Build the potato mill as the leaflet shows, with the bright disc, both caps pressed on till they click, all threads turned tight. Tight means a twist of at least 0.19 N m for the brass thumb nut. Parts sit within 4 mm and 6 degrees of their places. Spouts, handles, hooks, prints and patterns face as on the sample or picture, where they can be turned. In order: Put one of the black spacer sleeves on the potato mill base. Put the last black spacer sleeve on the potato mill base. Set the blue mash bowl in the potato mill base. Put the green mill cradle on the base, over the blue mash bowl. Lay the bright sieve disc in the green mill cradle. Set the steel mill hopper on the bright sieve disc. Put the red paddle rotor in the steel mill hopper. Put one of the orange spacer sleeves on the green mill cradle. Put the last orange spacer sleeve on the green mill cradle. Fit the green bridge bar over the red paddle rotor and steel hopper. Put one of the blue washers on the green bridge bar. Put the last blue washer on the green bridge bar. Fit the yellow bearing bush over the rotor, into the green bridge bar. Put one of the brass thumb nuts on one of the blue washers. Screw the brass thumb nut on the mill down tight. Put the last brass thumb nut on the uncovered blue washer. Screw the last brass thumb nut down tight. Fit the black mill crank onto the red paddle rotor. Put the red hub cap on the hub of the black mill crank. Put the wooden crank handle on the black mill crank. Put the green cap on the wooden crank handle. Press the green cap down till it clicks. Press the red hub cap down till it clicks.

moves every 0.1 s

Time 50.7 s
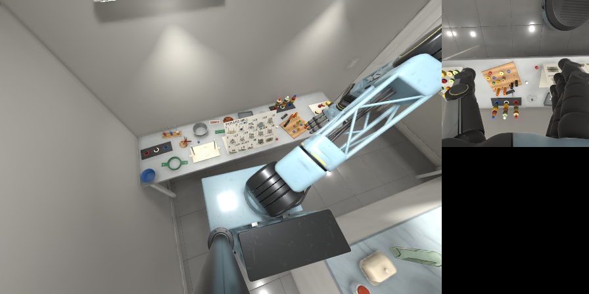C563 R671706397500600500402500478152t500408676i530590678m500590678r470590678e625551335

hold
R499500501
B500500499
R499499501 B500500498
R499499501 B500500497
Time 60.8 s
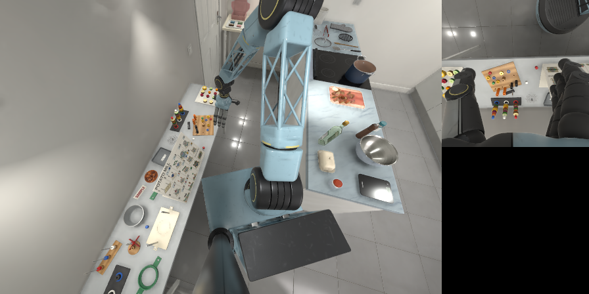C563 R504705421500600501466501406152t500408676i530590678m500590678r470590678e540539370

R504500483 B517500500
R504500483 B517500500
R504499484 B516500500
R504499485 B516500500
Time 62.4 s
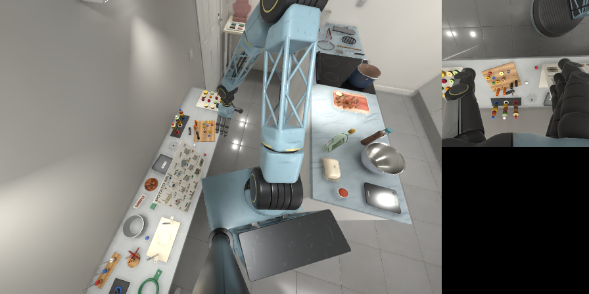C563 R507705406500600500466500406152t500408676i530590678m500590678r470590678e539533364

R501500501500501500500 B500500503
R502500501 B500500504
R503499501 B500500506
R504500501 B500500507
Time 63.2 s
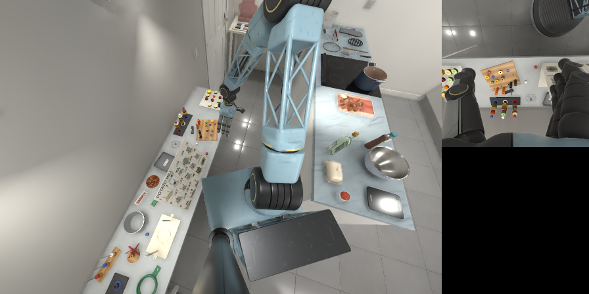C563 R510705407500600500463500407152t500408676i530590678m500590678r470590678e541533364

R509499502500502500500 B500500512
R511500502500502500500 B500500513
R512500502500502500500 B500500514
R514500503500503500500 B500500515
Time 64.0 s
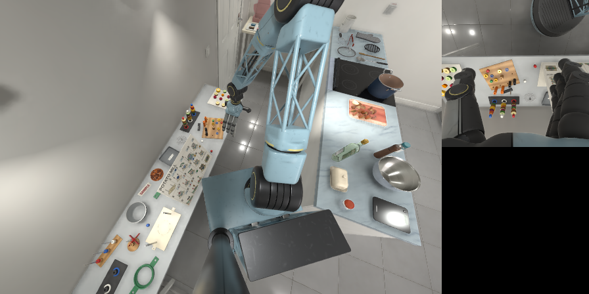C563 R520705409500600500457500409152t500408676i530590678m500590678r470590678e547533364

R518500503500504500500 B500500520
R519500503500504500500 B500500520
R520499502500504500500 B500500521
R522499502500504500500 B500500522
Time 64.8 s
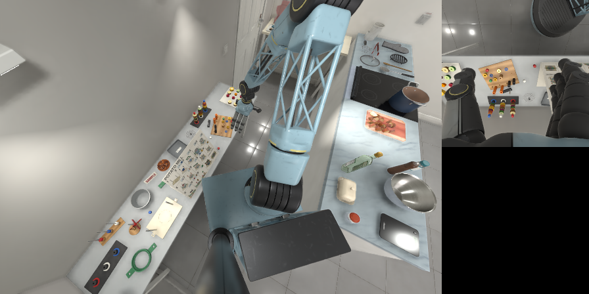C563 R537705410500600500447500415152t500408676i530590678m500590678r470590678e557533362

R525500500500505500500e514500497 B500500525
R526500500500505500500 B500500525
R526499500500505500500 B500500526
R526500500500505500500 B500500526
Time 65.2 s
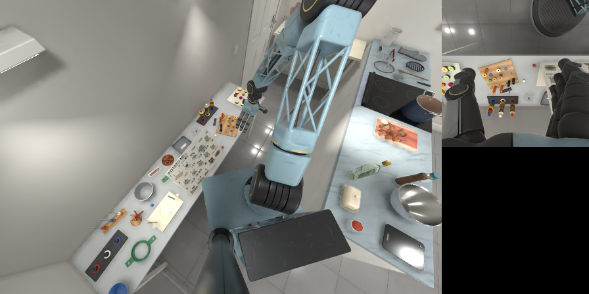C563 R546705410500600500442500418152t500408676i530590678m500590678r470590678e562533361

R527500499500505500500 B500500527
R527500498500505499500 B500500527
R527500498500505499500 B500500527
R527500497500505500500 B500500527
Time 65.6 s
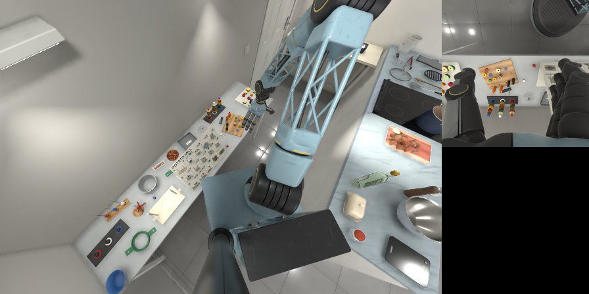C563 R558705410500600500436500423152t500408676i530590678m500590678r470590678e569533359

R528500497500506500500 B500500527
R529500496500506500500 B500500528
R529500496500506500500 B500500528
R527500495500505500500 B500500527
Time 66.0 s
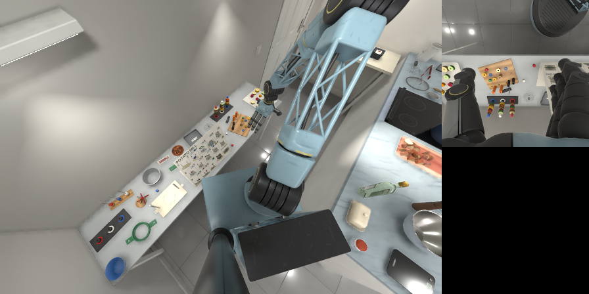C563 R570706408500600500430500429152t500408676i530590678m500590678r470590678e576533357

R528500494500505500500 B500500527
R529500493500505500500 B500500527
R528500493500506500500 B500500527
R527500493500506499500 B500500527
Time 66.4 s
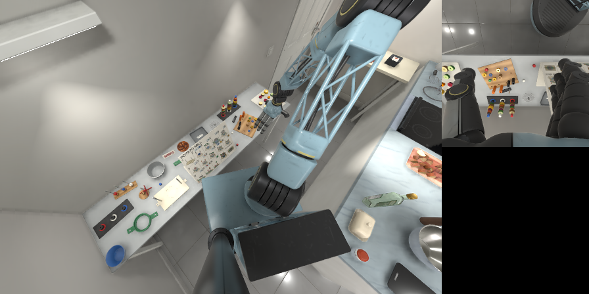C563 R580706406500600500426500433152t500408676i530590678m500590678r470590678e582533354

R527500493500506499500 B500500526
R526499493500505500500 B500500526
R527499491500505500500 B500500525
R526500491500505500500 B500500526
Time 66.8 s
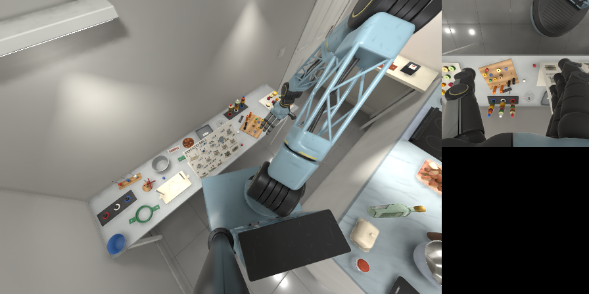C563 R592705403500600500420500440152t500408676i530590678m500590678r470590678e588533350

R525500491500505500500 B500500525
R524500491500505500500 B500500524
R524500490500505500500 B500500523
R524500489500505500500 B500500523
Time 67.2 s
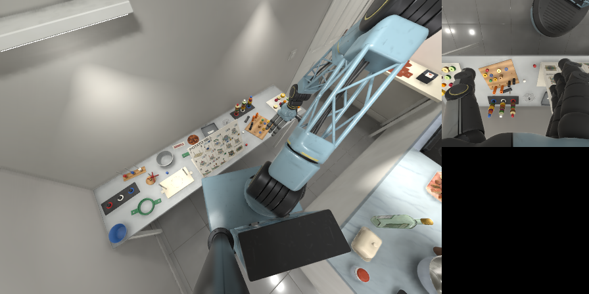C563 R602705399500600500416500446152t500408676i530590678m500590678r470590678e594533346

R522500490500505500500 B500500523
R521500490500505499500 B500500522
R521500490500505499500e506499495 B500500521
R521500490500504500500e507499494 B500500520
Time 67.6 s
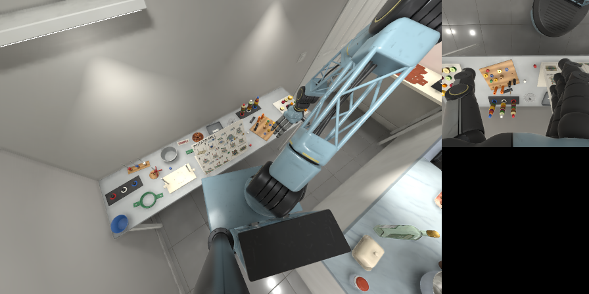C563 R611706395500600500412500452152t500408676i530590678m500590678r470590678e598533343

R520500490500504500500e509500492 B500500519
R519500490500504500500e509500492 B500500518
R518499490500504500500 B500500518
R517499490500504500500 B500500517
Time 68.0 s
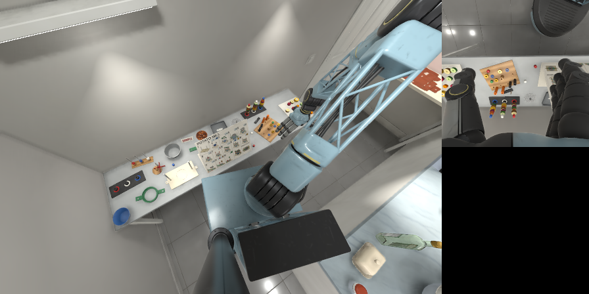C563 R618706391500600500410500457152t500408676i530590678m500590678r470590678e602534340

R516500490500504500500 B500500516
R515500491500503500500 B500500514
R514500491500503500500 B500500514
R513500491500503500500 B500500513
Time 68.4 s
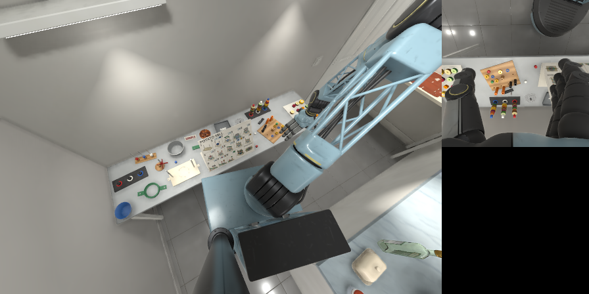C563 R625706387500600500408500461152t500408676i530590678m500590678r470590678e605534337

R512500492500503500500 B500500512
R511500492500503500500 B500500510
R510500493 B500500509
R509500493500502499500 B500500508
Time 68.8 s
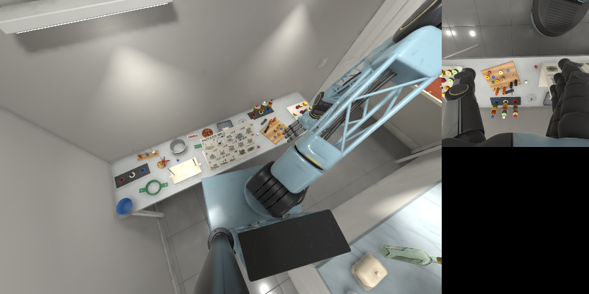C563 R629706384500600500406500465152t500408676i530590678m500590678r470590678e607534335

R508500494500502499500 B500500507
R507500495500502500500 B500500506
R507500495 B500500505
R506500496500501500500 B500500504
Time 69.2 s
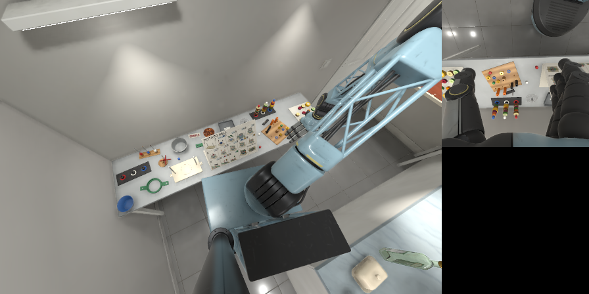C563 R632706382500600500406500467152t500408676i530590678m500590678r470590678e609534333

R504500497500501500500
R503500498 B500500501
R503500497500501500500
hold
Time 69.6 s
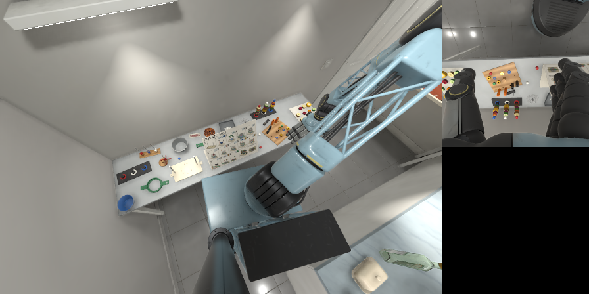C563 R634706381500600500405500468152t500408676i530590678m500590678r470590678e610534332

R501500498
hold
hold
hold
R500501500
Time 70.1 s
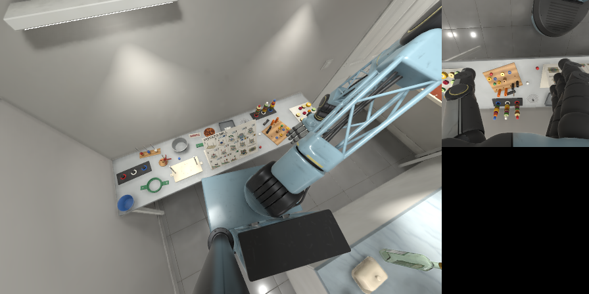C563 R634706380500600500405500468152t500408676i530590678m500590678r470590678e610534332

R500505500e500506500
R500511500e500512500
R500518500e500518499
R500522500e500522500
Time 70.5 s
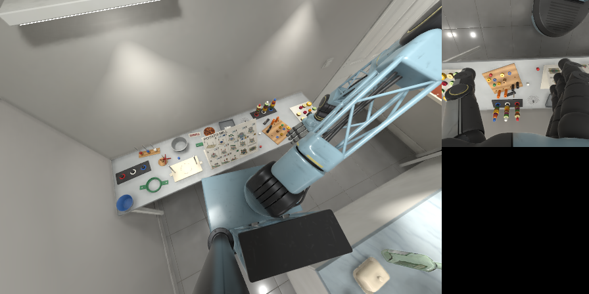C563 R634706380500600500405500468152t500408676i530590678m500590678r470590678e610534332

R499527500e501526502
R499527500e501526503
R500525500e501524502
R500522500e500522500
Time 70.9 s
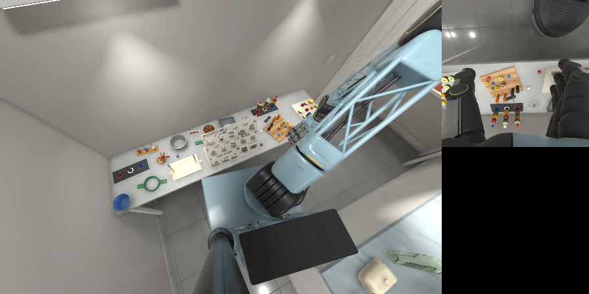C563 R634708380500600500405500468152t500408676i530590678m500590678r470590678e610535333

R500522499e500522500
R500522499e500522500
R500521500e500521500
R500520500e500521499
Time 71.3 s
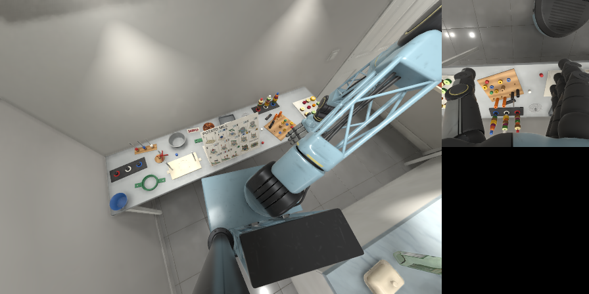C563 R634708380500600500405500468152t500408676i530590678m500590678r470590678e611535333

R500521500e500521500
R500521500e500521500
R500521500e500521500
R500521500e500521500
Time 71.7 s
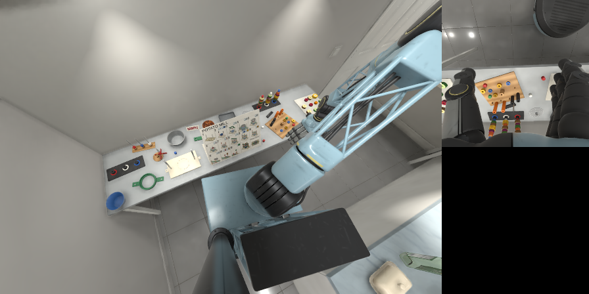C563 R634708380500600500405500468152t500408676i530590678m500590678r470590678e611535333

R499520500e499520499
R499520500e499521499
R500522500e500522500
R500522500e500522500
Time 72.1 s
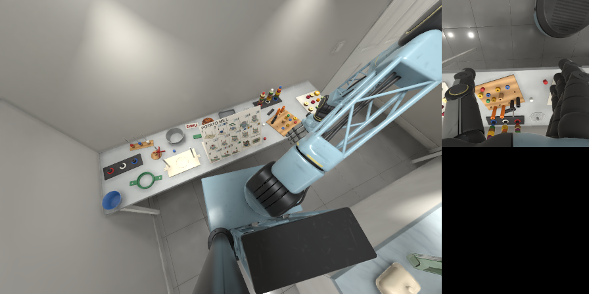C563 R634707380500600500405500468152t500408676i530590678m500590678r470590678e611535333

R500522500e500522500
R500520500e499520498
R500516499e498518496
R500510500e498512497
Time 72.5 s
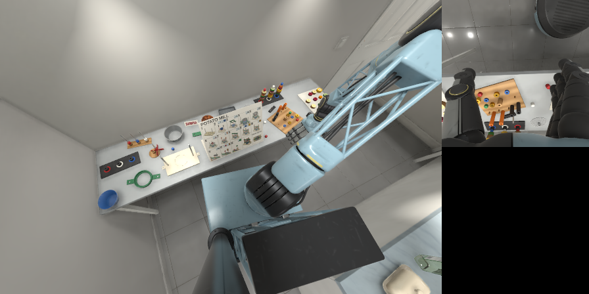C563 R634707380500600500405500468152t500408676i530590678m500590678r470590678e610535332

hold
hold
hold
hold
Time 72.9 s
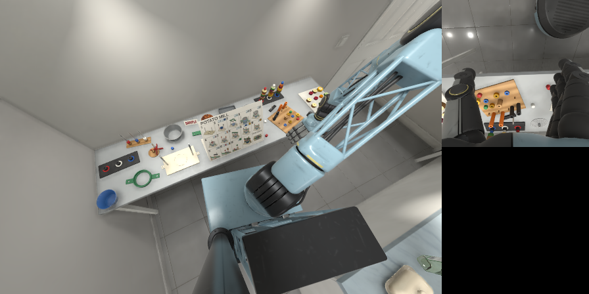C563 R634706380500600500405500468152t500408676i530590678m500590678r470590678e610534332

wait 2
Ri500507497r500507497
Ri500517491r500517491
Ri500523487r500523487
Ri500523486r500523486
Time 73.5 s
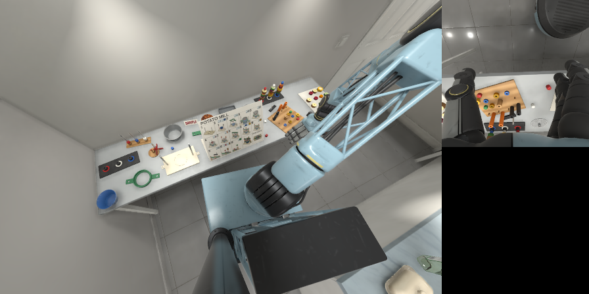C563 R634706380500600500405500468152t500408676i530604671m500590678r470604671e610534332

Ri500516489r500516489
Ri500512491r500512491
Ri500508493r500508493
hold
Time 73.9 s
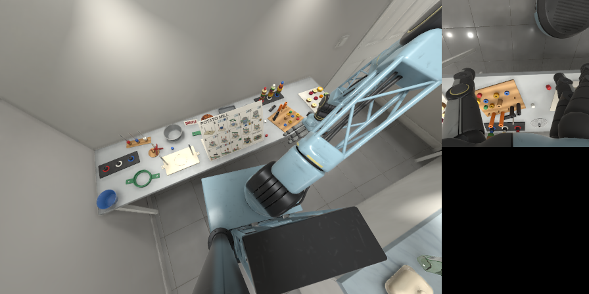C563 R634706380500600500405500468152t500407676i530622659m500590678r470622659e610534332

R499500502t500502500m500498500
R495502509500501500500t500506500m500495500
R491504519500503500500t500509500m500492500
R485507532500505500500t500510500m500490500
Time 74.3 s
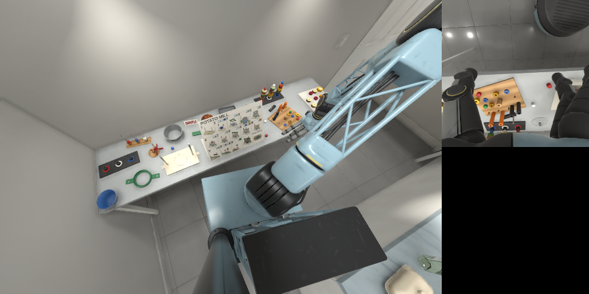C563 R633707384500600500405500470149t500413676i530625656m500585679r470625656e609535335

R481509542500506500500t500510499m500489499
R477510547500507500500t500509499m500489499
R476511550500507500500t500507500m500490500
R476510551500507500500t500506500m500490500
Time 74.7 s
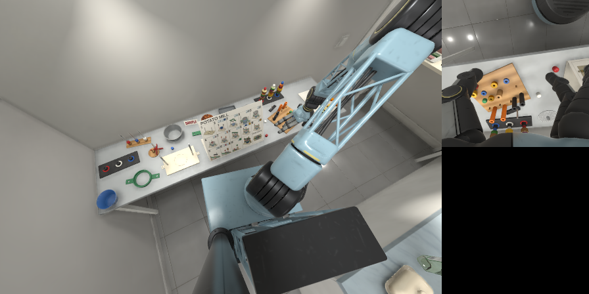C563 R626710399500600500402500478126t500423676i530625656m500573678r470625656e604541347

R476511551500507500500t500506500m500489500
R477511550500508499500t500507500m500488500
R477510549501507499500t500508500m500488500
R477510548501507500500t500508500m500488500e478520530
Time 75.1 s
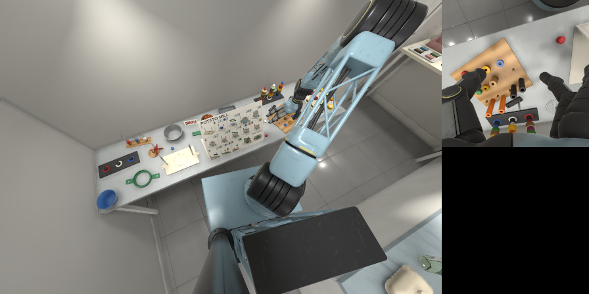C563 R616714419500600499401500489107t500430676i530625656m500560678r470625656e596549361

R479509545501506500500t500509500m500488500e480520527
R483508536500505500500t500509500m500488500
R488505525500504500500t500509499m500488500
R494502512t500509500m500488500
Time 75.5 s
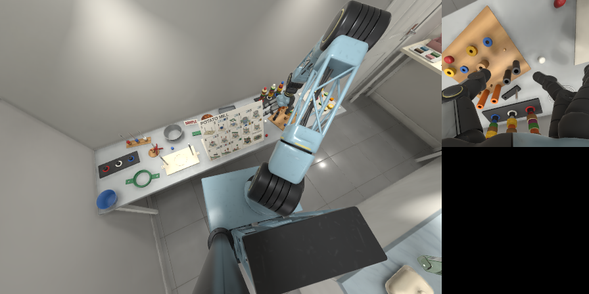C563 R608718437500600499400500497081t500440676i530625656m500544678r470625656e590556370

Rt500510500m500488500
Rt500510500m500489500
Rt500510500m500495500
Rt500511500m500495500
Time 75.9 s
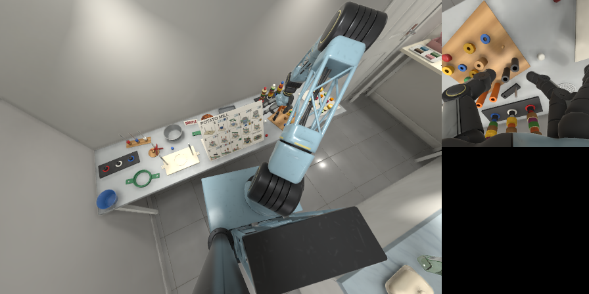C563 R607718438500600500400500498058t500450676i530625656m500532678r470625656e589556371

R500500500t500512500
Rt500512500m500498500
Rt500512500
Rt500508498i500498502m500487496r500498502
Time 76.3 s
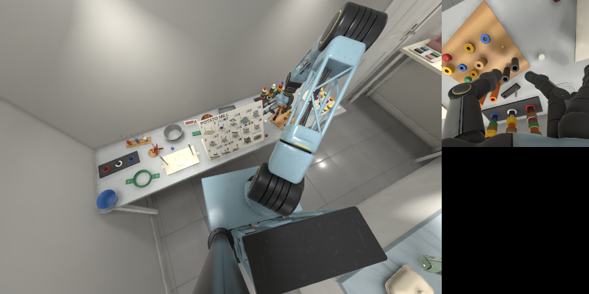C563 R607718438500600500400500498043t500463676i530625656m500529678r470625656e590556371

Rt500501500i500500501m500499500r500500501
Rt500502500m500502501
Rt500502501
R500502500
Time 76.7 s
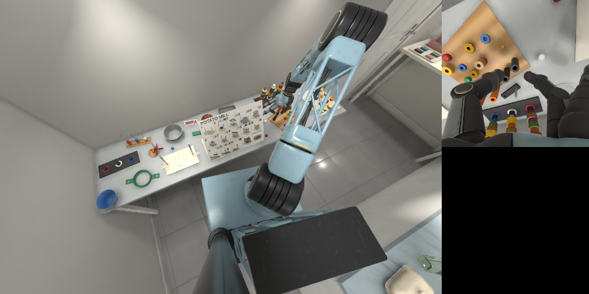C563 R607718438500600500400500498038t500467676i530625657m500528678r470625657e590556371

R500510500t500502500m500501500
R500520500
R500525500
R501523500
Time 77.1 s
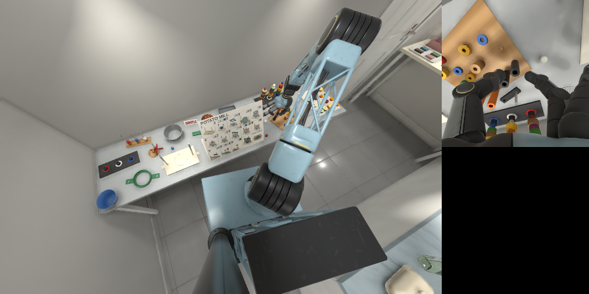C563 R607723438500600500400500498037t500468676i530625657m500529678r470625657e591561373

R501514500501500499500
hold
R499500500
hold
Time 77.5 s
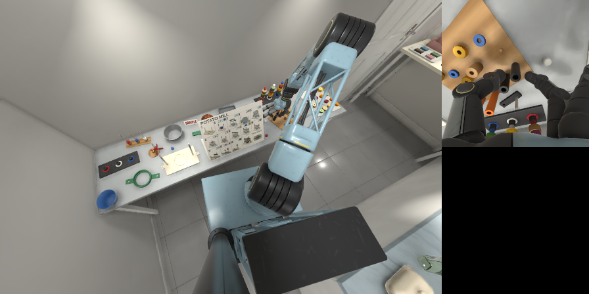C563 R608728438501600500400501498037t500469676i530625657m500529678r470625657e591563375

hold
Rt500504500m500496500
Rt500507500m500493500
Rt500510500m500490500
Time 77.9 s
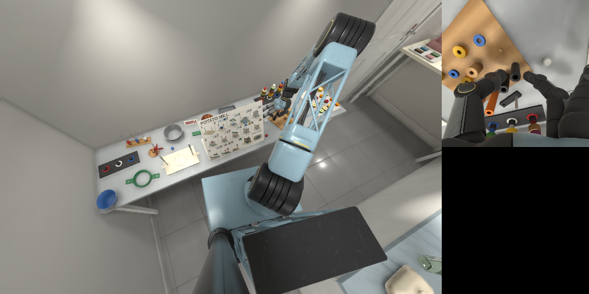C563 R608728438501600500400501498032t500471676i530625657m500526678r470625657e590563375

Rt500511500m500489500
Rt500503499m500495498
Rt500501500m500499500
Rt500503499m500495498
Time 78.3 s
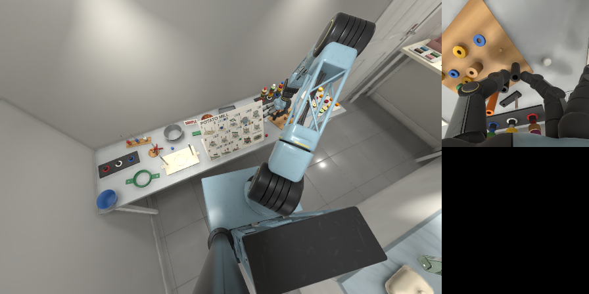C563 R608728438501600500400501498019t500477676i530625657m500520678r470625657e590563375

Rt500507498i500496503m500489497r500496503
Rt500510496i500493506m500484494r500493506
Ri500493506r500493506
R500495500t500510497i500492506m500486495r500492506
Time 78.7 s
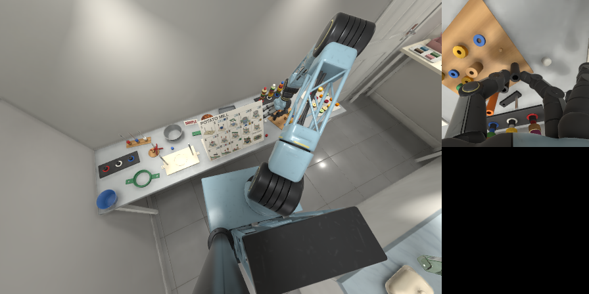C563 R608728438501600500400501498015t500479675i530618663m500518678r470618663e590563375

R500487500t500509497i500492506r500492506
R500473500i500492506r500492506
R500460500500501500500i500492505r500492505
R500448500i500492505r500492505
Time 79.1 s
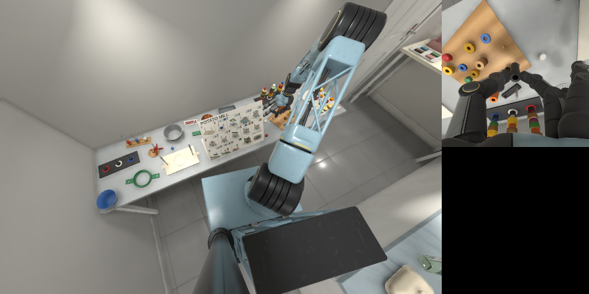C563 R608716438501600501400501499015t500479675i530608670m500518678r470608670e589557371

R500443499500502501500
R500441500500502501500i500493504r500493504
R501441500499503500500
R499441500499503500500
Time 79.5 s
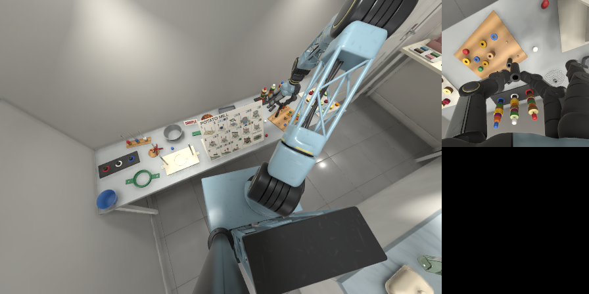C563 R608692438501600501400501502015t500479675i530601674m500518678r470601674e586542361

R499440500i500496502r500496502
R498441499499502500500e485471476
R496442498499502500500e483472477
R486449494499503500500
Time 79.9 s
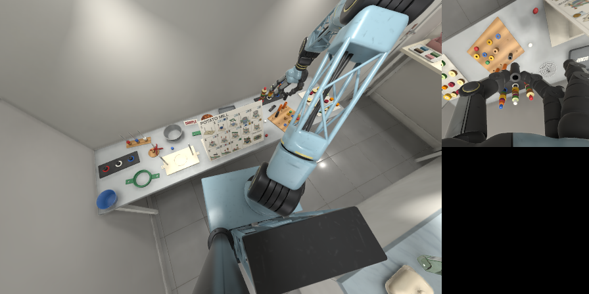C563 R606669437501600501400501505015t500479675i530598675m500518678r470598675e581530350

R473460488i500498501r500498501
R461475481500502500500
R452488477500502500500
R448497475499503501500
